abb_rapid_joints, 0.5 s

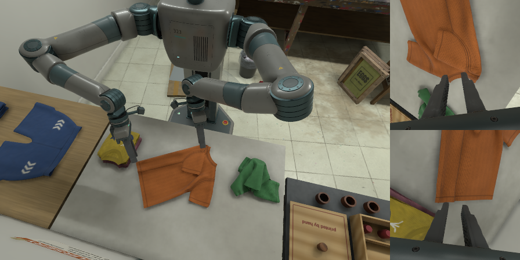R joints 95 43 -103 122 -115 64 -34, 607 -131 92, 39 22 -89, 78 44 45, 27. L joints 105 22 -113 138 -109 90 53, 474 130 96, 39 22 -89, -81 -37 -45, 27. Torso joints 649. Base. Camera 878 220 875, -50 -15 -85, -25 97 -2
T_ROB_R: MoveAbsJ [94.7,42.6,-102.6,121.8,-114.7,63.9,-33.6], vmax, fine, tool0;
T_ROB_R: g_MoveTo 27.1;
T_ROB_L: MoveAbsJ [104.8,21.7,-113.3,138.4,-109.5,90.4,52.9], vmax, fine, tool0;
T_ROB_L: g_MoveTo 26.8;
Set_torso [648.6];
Set_base [0.0,0.0,0.0];

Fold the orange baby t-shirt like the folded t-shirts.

T_ROB_R: MoveAbsJ [98.5,32.0,-102.6,103.3,-94.8,69.5,-47.0], vmax, fine, tool0;
T_ROB_L: MoveAbsJ [106.9,31.0,-111.0,122.5,-97.2,79.2,19.9], vmax, fine, tool0;
T_ROB_L: g_MoveTo 29.8;
Set_torso [647.7];
Set_base [0.0,0.1,0.0];
